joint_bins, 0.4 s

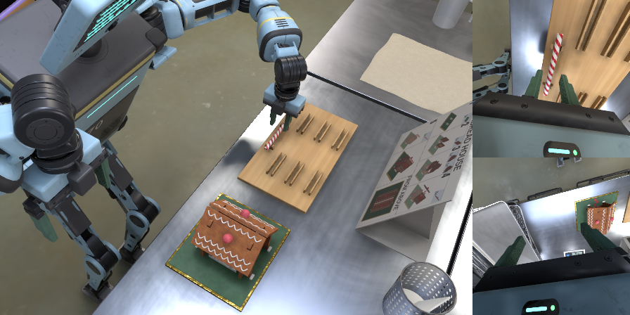R joints 169 55 -102 101 -52 115 -129, 379 -310 427, 1 0 -100, 0 100 0, 110. L joints 127 69 -111 113 90 -80 -47, 442 369 71, 0 0 -100, 100 -1 0, 34. Torso joints 422. Base. Camera 767 -546 1045, -29 57 -77, 85 52 7

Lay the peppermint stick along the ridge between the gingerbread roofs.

130 127 129 126 129 130 128 255 129 124 110 127 122 147 132 79 126 128 128 128
